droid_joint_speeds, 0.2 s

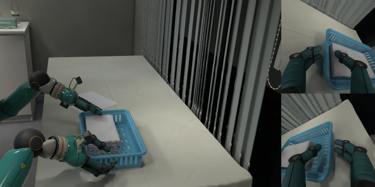R joints 49 35 -18 126 13 -68 147, 593 -113 805, 84 31 -45, 11 -90 -42, 33, tips 0 -26 145, 12 25 146, -12 24 146. L joints 43 28 -3 127 -161 71 -48, 594 178 806, 85 -25 -47, -4 -91 41, 34, tips 0 26 145, 12 -25 146, -12 -25 147. Torso joints 335. Camera 485 -872 1315, 23 90 -38, 97 -23 4

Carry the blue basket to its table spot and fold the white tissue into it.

[0.00, 0.01, 0.01, 0.00, 0.01, 0.00, 0.00, 0.73, 0.000, 0.000, 0.000, 0.000, 0.000, 0.000, 0.000, 0.000, 0.000, -0.01, 0.01, 0.01, 0.00, 0.02, -0.01, -0.01, 0.73, 0.000, 0.000, 0.000, 0.000, 0.000, 0.000, 0.000, 0.000, 0.000, 0.000]
